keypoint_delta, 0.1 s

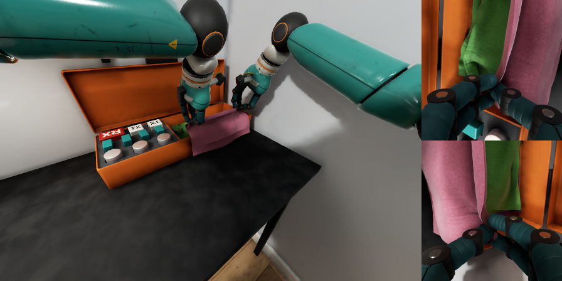R 101 187 486, -31 86 41, -51 -51 69, 0, tips 0 -6 146, 12 4 147, -12 4 147. L -56 184 378, -19 84 50, 55 51 -66, 0, tips 0 7 147, 12 -3 148, -12 -3 147. Base. Head -15 35. Camera 296, 0 57 82, 100 0 0

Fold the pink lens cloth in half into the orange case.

R491507513498498502498498502t500518490i500486493m500487493 L491506512498498504498497504t500481490i500515492m500514493
